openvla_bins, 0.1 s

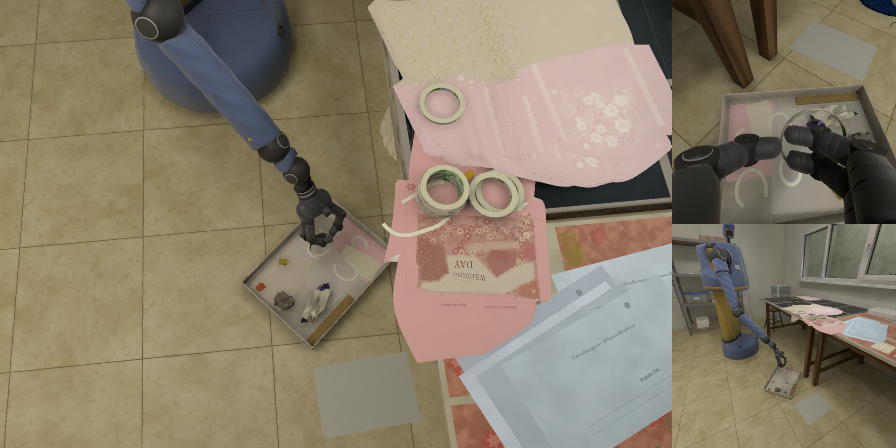R -18 40 1803, 35 71 62, -78 58 -23, 3, tips 0 -14 158, 15 10 160, -15 14 160. Camera 1894, 2 -34 -94

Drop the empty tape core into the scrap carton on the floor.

128 132 138 128 128 128 0 128 128 128 128 128 128 128 128 128
